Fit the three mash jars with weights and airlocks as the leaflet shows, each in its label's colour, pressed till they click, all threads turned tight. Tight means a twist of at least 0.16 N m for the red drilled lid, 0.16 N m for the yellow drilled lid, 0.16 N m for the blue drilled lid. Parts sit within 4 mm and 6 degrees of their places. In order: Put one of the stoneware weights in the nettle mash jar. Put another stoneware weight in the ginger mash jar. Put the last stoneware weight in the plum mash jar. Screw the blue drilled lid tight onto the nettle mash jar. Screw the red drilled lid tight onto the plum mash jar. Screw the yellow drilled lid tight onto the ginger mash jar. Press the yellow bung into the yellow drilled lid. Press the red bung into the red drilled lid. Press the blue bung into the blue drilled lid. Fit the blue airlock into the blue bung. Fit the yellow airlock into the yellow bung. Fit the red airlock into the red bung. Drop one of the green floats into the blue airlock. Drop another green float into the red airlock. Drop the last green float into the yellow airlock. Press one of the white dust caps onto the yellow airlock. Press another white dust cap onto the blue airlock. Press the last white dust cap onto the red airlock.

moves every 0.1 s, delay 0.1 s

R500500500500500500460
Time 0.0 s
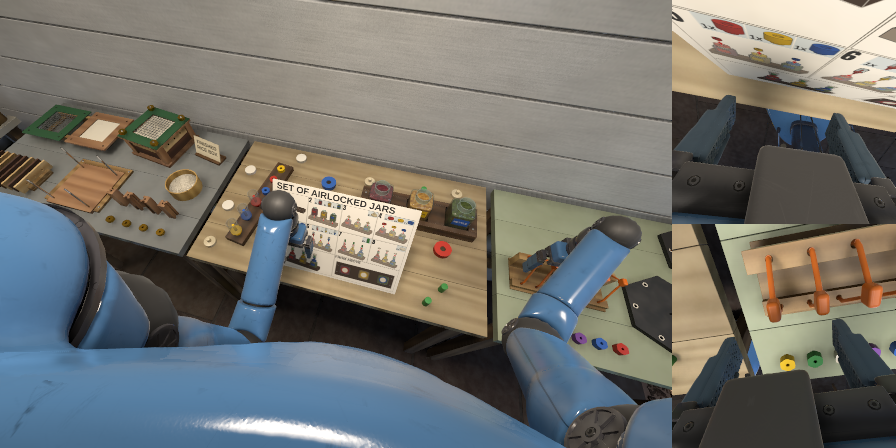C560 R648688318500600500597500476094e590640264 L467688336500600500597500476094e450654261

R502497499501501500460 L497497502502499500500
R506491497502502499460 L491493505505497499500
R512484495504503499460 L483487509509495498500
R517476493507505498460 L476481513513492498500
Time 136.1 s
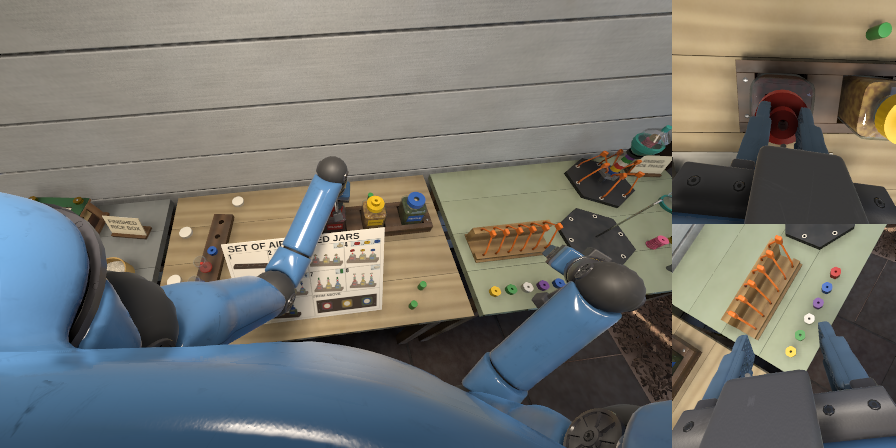C560 R629646308546574548571501429068e559654236 L497687376501597524600500496028e464646290

hold
hold
L500499499500500500500
hold
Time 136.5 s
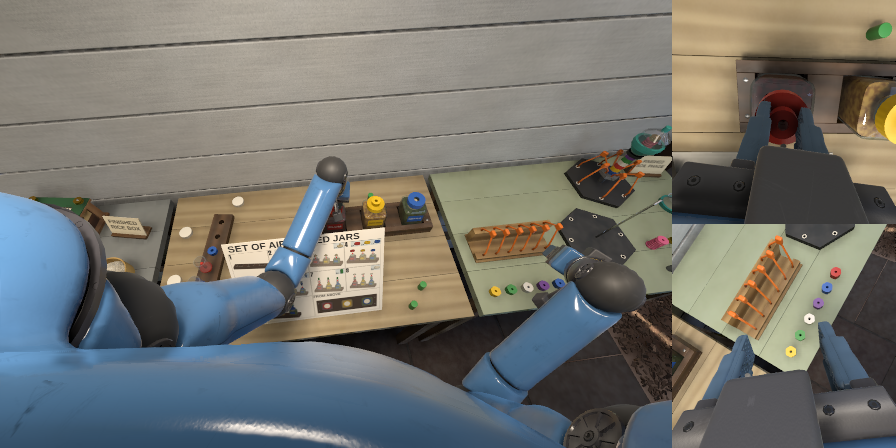C560 R629646308547574548571501429068e559654236 L497688376501597525600500496028e464646290

hold
hold
L500500500500500500500
hold
hold
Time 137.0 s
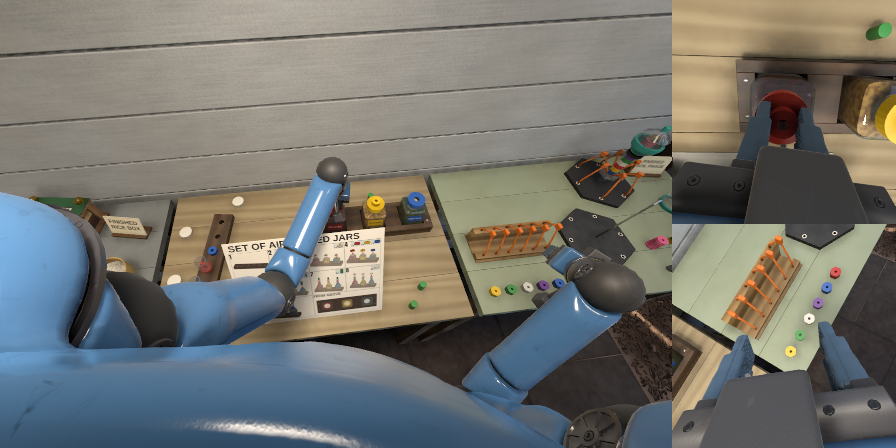C560 R629646308547574548571501429068e559654236 L497688376501597525600500496028e464646290

hold
L499499500500500499516
hold
L500500500500500500500
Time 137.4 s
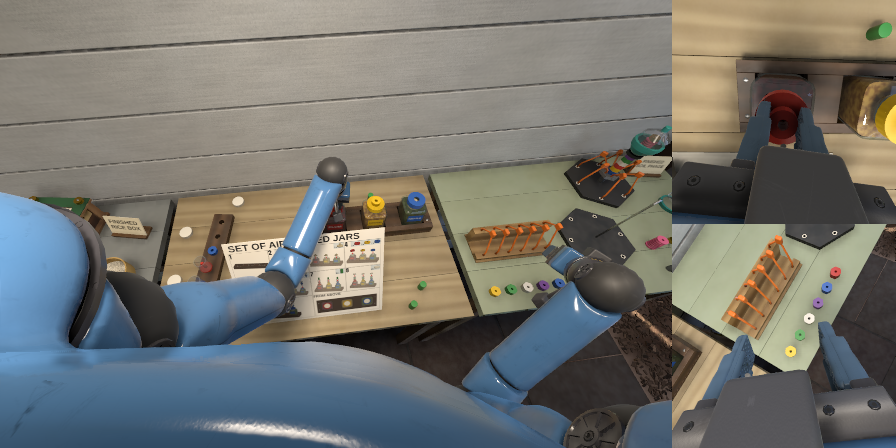C560 R629646308546574548571501429068e559654236 L497688376501597525600500496028e464646290

hold
hold
hold
hold
L500494499
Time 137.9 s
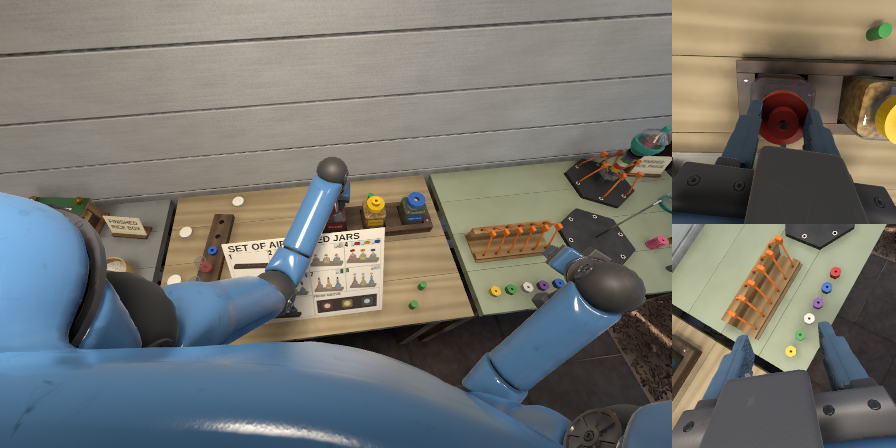C560 R629646308547574548571501429068e559654236 L497688377501597525600500496044e465646290

L499486499499500500500
L492480500499499500500
L480476500500498500500
L466477498500497500500
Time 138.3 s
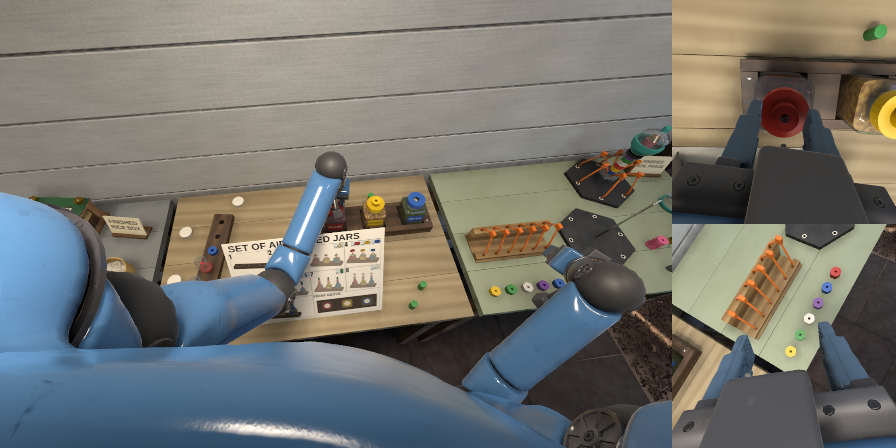C560 R629646308547574548571501429068e559654236 L496682376501597524600500497044e464646291

L453481497499495500500
L445485496499494500500
L443488495499493501500
L444491492499493501500
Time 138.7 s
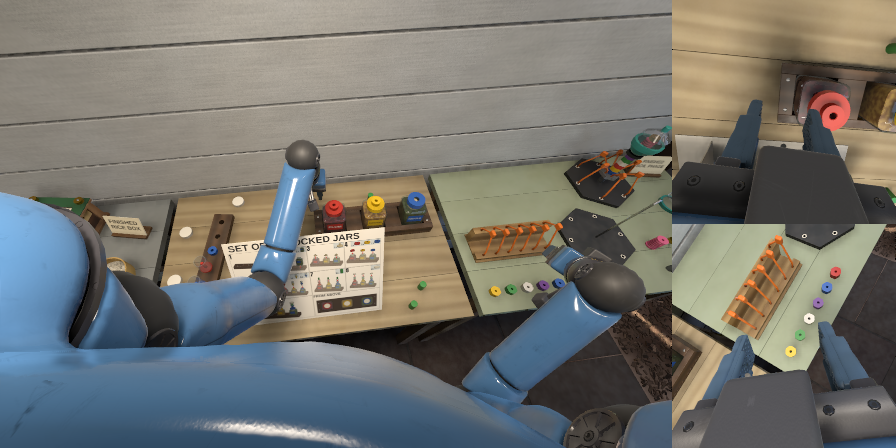C560 R629646308546574548571501429068e559654236 L477673375500597524600499504044e458647290

L444493490499492500500
L444497488499492500500
L444500487498492501500
L444504485497492500500
